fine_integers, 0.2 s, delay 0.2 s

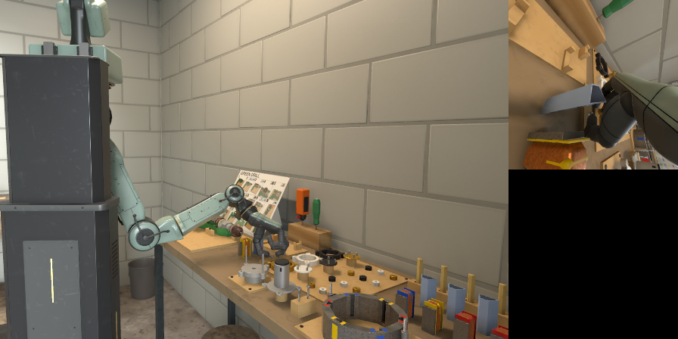R 177 -580 11, -42 -7 -90, 3 -100 6, 8, tips 22 37 129, 24 76 131, 8 53 90, -13 48 79. Base. Camera -1029 -437 431, 99 -6 -9, -6 -100 1
17731,-57960,1091,30002,205,-6615,815,2230,3683,12862,2383,7564,13094,773,5253,8953,-1341,4839,7928,0,0,0

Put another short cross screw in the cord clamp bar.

17728,-57957,1102,30004,208,-6616,94,2230,4033,12862,2483,6829,13104,743,5292,8890,-1343,4830,7897,0,0,2
